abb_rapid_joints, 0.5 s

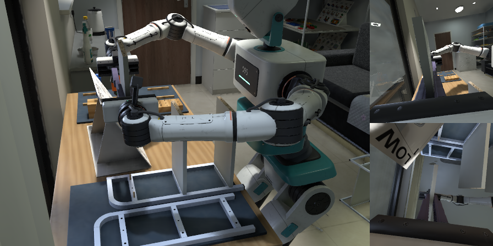R joints 114 19 -120 66 20 53 88, 561 93 330, -4 97 -23, -100 -5 0, 12. L joints 105 51 -110 70 14 70 85, 558 142 348, 5 -100 0, -100 -5 0, 12. Torso joints 254. Base. Camera 588 1061 675, -19 -88 -43, -98 21 0
T_ROB_R: MoveAbsJ [113.7,19.4,-120.3,66.0,20.2,53.5,87.9], vmax, fine, tool0;
T_ROB_R: g_MoveTo 11.6;
T_ROB_L: MoveAbsJ [105.4,50.9,-110.2,70.3,13.5,70.1,85.3], vmax, fine, tool0;
T_ROB_L: g_MoveTo 11.9;
Set_torso [253.5];
Set_base [0.0,0.0,0.0];

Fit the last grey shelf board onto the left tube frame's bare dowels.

T_ROB_R: MoveAbsJ [113.6,19.4,-120.1,65.8,20.3,53.8,87.9], vmax, fine, tool0;
T_ROB_R: g_MoveTo 61.6;
T_ROB_L: MoveAbsJ [105.3,50.9,-110.1,70.3,13.5,70.2,85.0], vmax, fine, tool0;
T_ROB_L: g_MoveTo 0.4;
